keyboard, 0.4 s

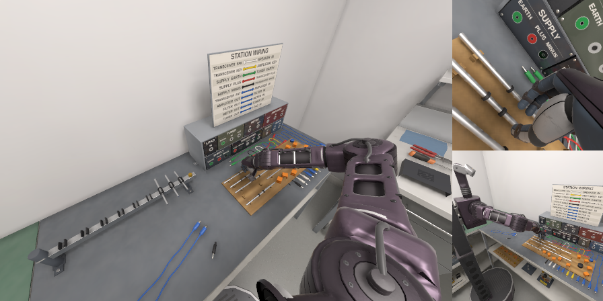R 106 562 467, 16 98 12, -61 0 79, 19, tips 13 23 105, 20 55 105, 5 55 106, -9 34 55, -18 33 50. Base. Head -28 42. Camera 1459, 0 67 74, 100 0 0

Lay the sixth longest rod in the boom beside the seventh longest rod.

> a1 f17 x11 thumb 0 6 0 index 0 -5 0 middle 0 -5 0
